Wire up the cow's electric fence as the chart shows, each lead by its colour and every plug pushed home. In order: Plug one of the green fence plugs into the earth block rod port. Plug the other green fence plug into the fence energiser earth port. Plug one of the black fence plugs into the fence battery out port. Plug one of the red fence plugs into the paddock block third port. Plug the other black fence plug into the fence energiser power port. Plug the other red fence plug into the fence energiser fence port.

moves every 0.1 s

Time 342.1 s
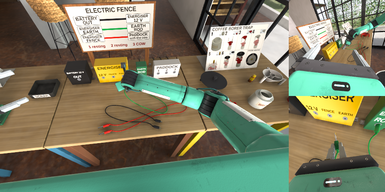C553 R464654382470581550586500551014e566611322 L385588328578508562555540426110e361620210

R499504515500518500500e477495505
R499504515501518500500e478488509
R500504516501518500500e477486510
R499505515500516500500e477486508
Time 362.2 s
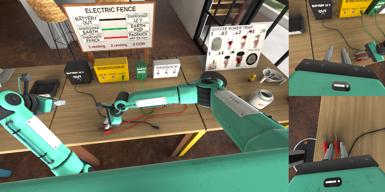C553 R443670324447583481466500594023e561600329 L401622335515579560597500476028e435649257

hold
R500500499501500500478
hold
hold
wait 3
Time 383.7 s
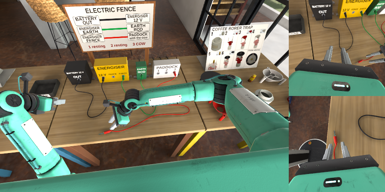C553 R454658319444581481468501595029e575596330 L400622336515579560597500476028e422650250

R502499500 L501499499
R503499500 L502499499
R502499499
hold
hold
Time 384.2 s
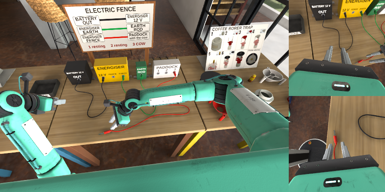C553 R454658319444581481468501595029e576595330 L401622336515579560597500476028e422650250

R495508495500500500497
R490518492
R486524490501500500500
R485524491
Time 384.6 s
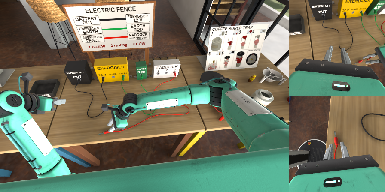C553 R450664317444581481468500595026e571600328 L401622336515579560597500476028e422650250

R488519493
R492512495
R496505498500500501497
hold
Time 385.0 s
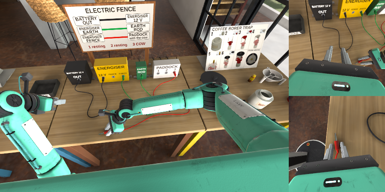C553 R446670315444581481468500595023e567603327 L401622336515579560597500476028e422650250

R500501499
R500501499501500500477
hold
hold
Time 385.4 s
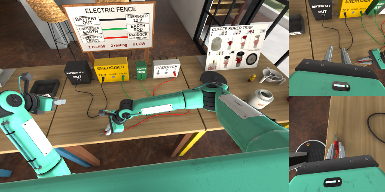C553 R446670315444581481468500595013e567604327 L401622336515579560597500476028e422650250

hold
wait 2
R500489504500501500500
R499477508500503500500
R499471513500509500500
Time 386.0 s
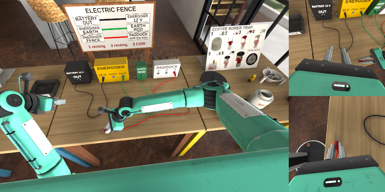C553 R446666316443580482470500595013e568601328 L401623336515579560597500476028e422650250

R500473516500516500500
R500476519500519501500
R500480522501519501500
R499484526501520500500
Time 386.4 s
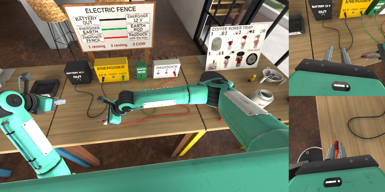C553 R446656325440580497495500600013e570600329 L401622336515579560597500476028e422650250

R499488527500520500500
R499492528500519500500e497503499
R500495529500519500500e495503499
R500497530500520500500e494505498
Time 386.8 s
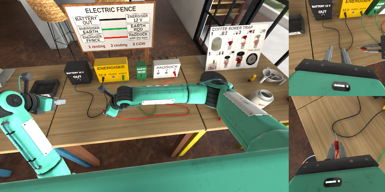C553 R445652338443581514524500597013e569601328 L401622336515579560597500476028e422650250

R500499529500520501500e492507497
R500499529501519501500
R501499529501519500500
R502499529500519500500
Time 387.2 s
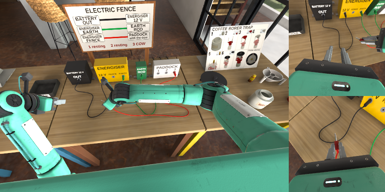C553 R445652351449580530551500586013e565604327 L401622336515579560597500476028e422650250

R501498529500519500500
R501499529500519500500
R501500528501520500500
R502501527501520500500
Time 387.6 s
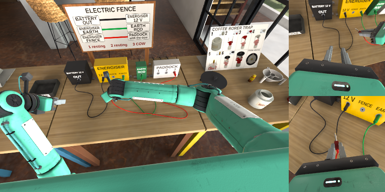C553 R445652362458581542571500570013e558606326 L401622336515579560597500476028e422650250

R502501527500519500500
R502502528500519500500
R501503527500519500500e477492503
R501504526500519500500e477482508
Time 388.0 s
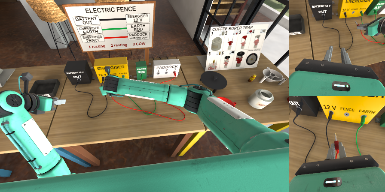C553 R445654375472581552588500547013e549605326 L401622336515579560597500476028e422650250

R501504527501519500500e475476510
R501506527501519500500e472476508
R501507527500518501500e471478505
R500507526500512501500e474482502 L501498499
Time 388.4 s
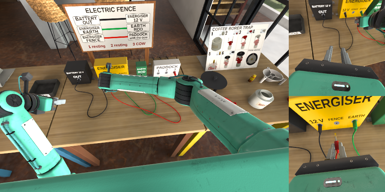C553 R445657389490580559599500517013e538596329 L401622336515579560597500476028e423650250

R500507523e479490500
R500504513500501500500
hold
hold
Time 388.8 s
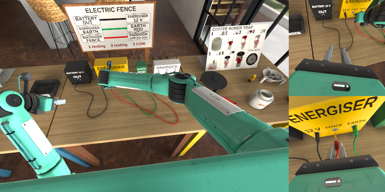C553 R445660395493581559599500512013e533593329 L401622336515579560597500476028e423650250

hold
R502500503
R501500507
R501499509
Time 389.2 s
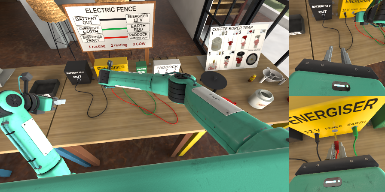C553 R445660397493581559599500512013e532593329 L401622336515579560597500476028e422650250

R500499509500501500500
R500499509
R500499508
R500499508
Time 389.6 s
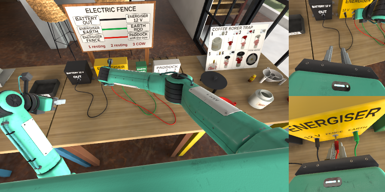C553 R445660402493581559599500511013e529592328 L401622336515579560597500476028e423650250

R500499508
R500499507
R500499506
R501499507
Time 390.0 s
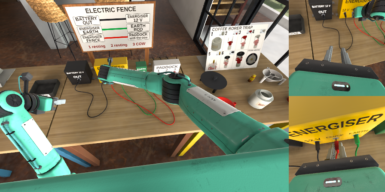C553 R444660404494581559599500511013e526591328 L401622336515579560597500476028e422650251

R500499509
R500499509
R500499508
R500499508
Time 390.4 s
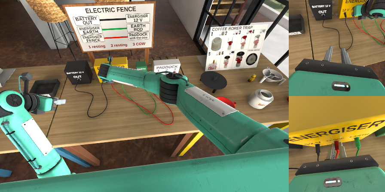C553 R444660407494581558599500511013e523591327 L401622336515579560597500476028e422650251

R500499509
hold
hold
R501499505
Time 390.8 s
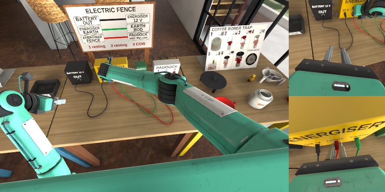C553 R444660408494582557599500511013e522591327 L401622337515578560597500476028e422650252

R501499501503499501515
R501499500
hold
hold
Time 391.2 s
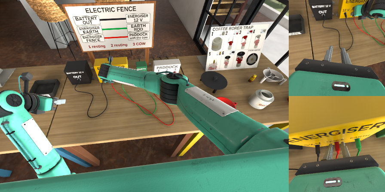C553 R444660407493580559599500512028e524591326 L401622336515579560597500476028e423650250

R502496496500500500500
R503488491
R505478484
R512470476501499500500
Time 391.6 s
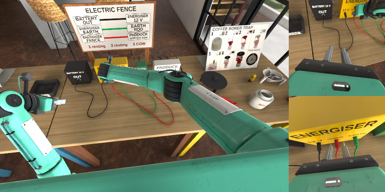C553 R445655403493580559599500512028e529590329 L401622336515579560597500476028e423650250

R522466470501497500500
R534471469500496500500
R543478471500496500500
R547485474500496500500
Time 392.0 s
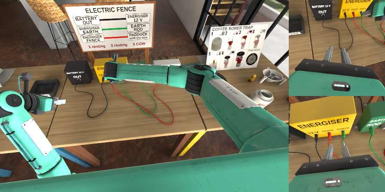C553 R458644391490580559599500517028e552587335 L401622336515579560597500476028e422650250

R550488475500495500500
R551490475500495500500
R551491476500495500500e558493494
R551491476500496500500e556491491
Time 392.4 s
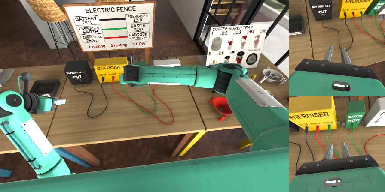C553 R476639381486580559597500523028e578585333 L401622336515579560597500476028e422650250

R551491476500496500500
R550491475500495500500
R550491475500495500500
R551491476500495499500e553487476
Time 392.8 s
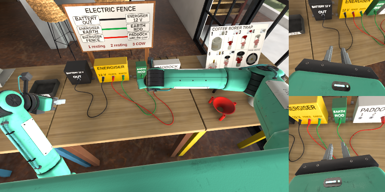C553 R500635370481579558595500531028e602581326 L401622336515579560597500476028e422650250

R551491476500496499500e552485473
R550491476500496500500e552485468
R550491475500495500500e550485463
R550490475500495500500e549483458
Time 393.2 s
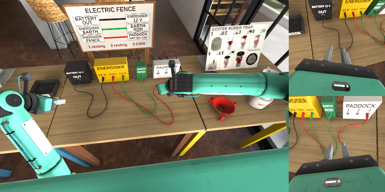C553 R519631361478579557593500536028e625575312 L401622336515579560597500476028e422650250

R550490476500495500500e547481453
R549491476501495499500e544481449
R547491477501496499500e538480448
R538493481500498500500
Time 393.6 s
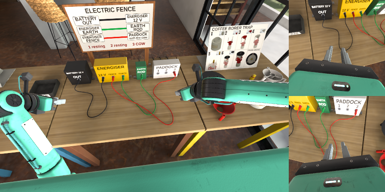C553 R540628350474579556590500543028e644566290 L400622336515579560597500476028e422650251

R527494486500499500500
R513497492
R503499497
R499500500
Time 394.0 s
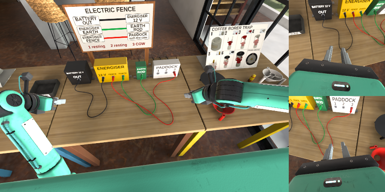C553 R550626346472578556590500544028e649563281 L400622336515579560597500476028e422650251

hold
hold
hold
hold
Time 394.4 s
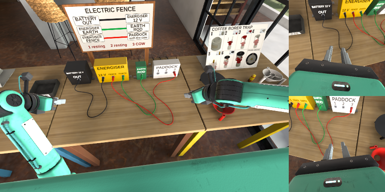C553 R550626346473578556590500544028e649563281 L400622336515579560597500476028e422650251

R499499498
hold
R499499499
hold
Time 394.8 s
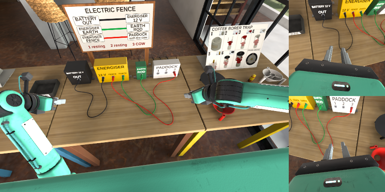C553 R550626346473578556590500544028e649563281 L400622336515579560597500476028e422650251

hold
hold
hold
hold
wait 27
done
